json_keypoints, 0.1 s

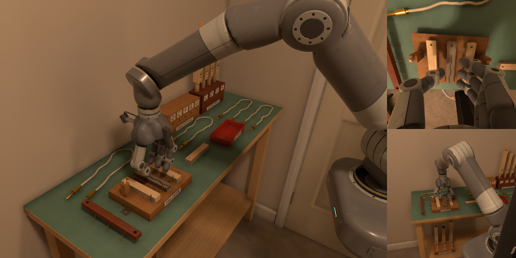R 655 11 95, -2 -5 -100, -30 -95 5, 29, tips 0 -27 176, 30 25 178, 0 25 178, -30 25 178. Camera 379 656 626, 21 -84 -50, -96 -27 5
{"arm": {"points": [657.0, 16.2, 215.0, 662.3, 33.8, 93.9, 647.8, -12.6, 96.3], "thumb": [0.0, -27.4, 175.5], "index": [30.3, 24.6, 177.9], "middle": [0.0, 24.6, 177.9], "ring": [-30.3, 24.5, 177.9]}}

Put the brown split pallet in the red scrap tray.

{"arm": {"points": [657.0, 16.3, 212.0, 662.3, 33.8, 90.9, 647.8, -12.5, 93.3], "thumb": [0.0, -27.6, 175.5], "index": [30.3, 24.3, 177.8], "middle": [0.0, 24.2, 177.8], "ring": [-30.3, 24.2, 177.8]}}
